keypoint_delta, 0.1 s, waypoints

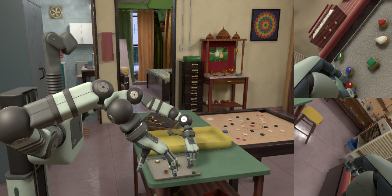R 22 361 655, 0 100 1, 100 0 -4, 81, tips 13 -10 103, 18 89 104, 3 90 105, -11 90 102. L 199 575 1109, 1 100 0, -22 1 98, 4, tips 13 -27 104, 13 -51 105, 5 -36 60, -8 -34 52. Base. Camera 595, 0 23 97, 100 1 0

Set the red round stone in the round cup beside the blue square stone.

R499500501502499499502499499 L500472510499500494502500504t501491497i502508497m500500497r500500498 B500500500
